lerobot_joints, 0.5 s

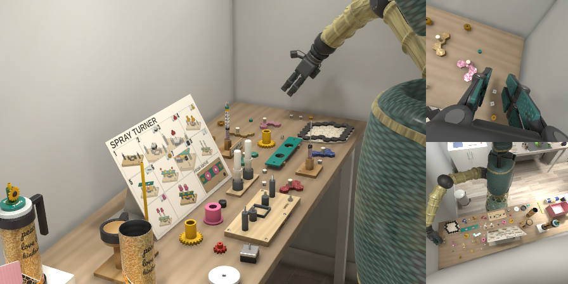R joints 123 15 -11 65 45 -40 101, 1021 -437 132, 50 29 -82, 49 -87 0, 32. Torso joints 553. Base. Camera -673 1050 926, 76 -50 -41, -56 -83 -3
{"j1.pos": 122.5, "j2.pos": 15.0, "j3.pos": -11.2, "j4.pos": 65.2, "j5.pos": 44.5, "j6.pos": -40.1, "j7.pos": 101.4, "grip.pos": 29, "t1.pos": 552.9, "forward.pos": 0.0, "left.pos": 0.0, "turn_left.pos": 0.0}

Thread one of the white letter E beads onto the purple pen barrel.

{"j1.pos": 115.8, "j2.pos": 16.9, "j3.pos": -8.4, "j4.pos": 61.5, "j5.pos": 45.7, "j6.pos": -37.3, "j7.pos": 99.0, "grip.pos": 29, "t1.pos": 553.0, "forward.pos": -0.1, "left.pos": 0.0, "turn_left.pos": 0.0}
